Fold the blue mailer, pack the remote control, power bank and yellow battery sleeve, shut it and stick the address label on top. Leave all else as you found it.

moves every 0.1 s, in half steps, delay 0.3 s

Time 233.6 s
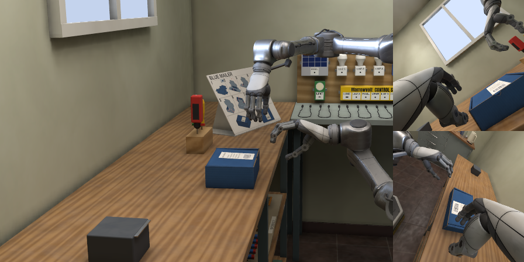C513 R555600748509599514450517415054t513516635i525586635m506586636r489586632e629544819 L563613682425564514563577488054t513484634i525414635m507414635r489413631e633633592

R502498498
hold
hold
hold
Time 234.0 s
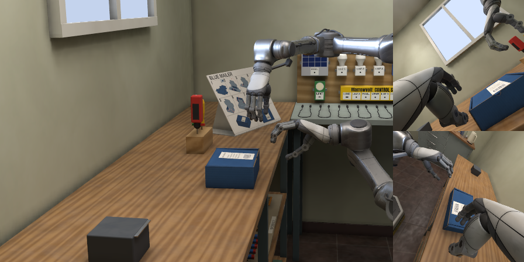C513 R556599748509599514450517415054t513516635i525586635m506586636r489586632e629544819 L563613682425564514563577488054t513484634i525414635m507414635r489413631e633634592

hold
hold
hold
hold
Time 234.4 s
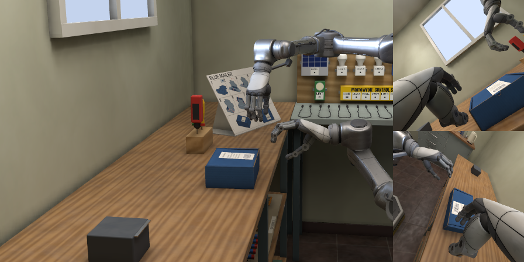C513 R556599748509599514450517415054t513516635i525586635m506586636r489586632e629544819 L563613682425564514563577488054t513484634i525414635m507414635r489413631e633634592

hold
hold
hold
hold
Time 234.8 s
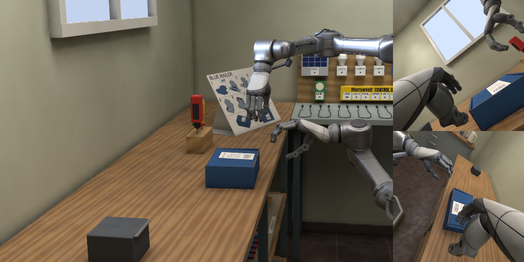C513 R556599748509599514450517415054t513516635i525586635m506586636r489586632e629544819 L563613682425564514563577488054t513484634i525414636m507414635r489413631e633634592

done
